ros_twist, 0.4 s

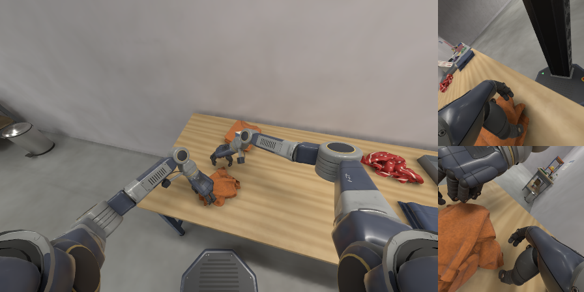R 552 -17 885, 0 0 -100, 16 99 0, 62, tips 15 9 124, 24 86 125, 6 86 125, -10 40 66, -22 39 59. L 378 72 878, 0 0 -100, 58 82 0, 62, tips 15 -8 125, 23 -85 125, 6 -85 125, -10 -40 66, -21 -39 60. Base. Head 0 49. Camera 113 0 1534, 66 0 -75, 0 -100 0

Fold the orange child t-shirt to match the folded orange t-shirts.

right_twist: {linear: {x: -0.005, y: 0.001, z: -0.080}, angular: {x: 0.00, y: 0.00, z: 0.00}}
right_gripper: {position: 0.062}
right_thumb: {thumb_x: 0.000, thumb_y: 0.000, thumb_z: 0.000}
right_index: {index_x: 0.000, index_y: 0.000, index_z: 0.000}
right_middle: {middle_x: 0.000, middle_y: 0.000, middle_z: 0.000}
right_ring: {ring_x: 0.000, ring_y: 0.000, ring_z: 0.000}
right_little: {little_x: 0.000, little_y: 0.000, little_z: 0.000}
left_twist: {linear: {x: -0.001, y: 0.003, z: -0.068}, angular: {x: 0.00, y: 0.00, z: 0.00}}
left_gripper: {position: 0.062}
left_thumb: {thumb_x: 0.000, thumb_y: 0.000, thumb_z: 0.000}
left_index: {index_x: 0.000, index_y: 0.000, index_z: 0.000}
left_middle: {middle_x: 0.000, middle_y: 0.000, middle_z: 0.000}
left_ring: {ring_x: 0.000, ring_y: 0.000, ring_z: 0.000}
left_little: {little_x: 0.000, little_y: 0.000, little_z: 0.000}
cmd_vel: {linear: {x: 0.000, y: 0.000}, angular: {z: 0.000}}
head: {pan: 0.00, tilt: 0.00}
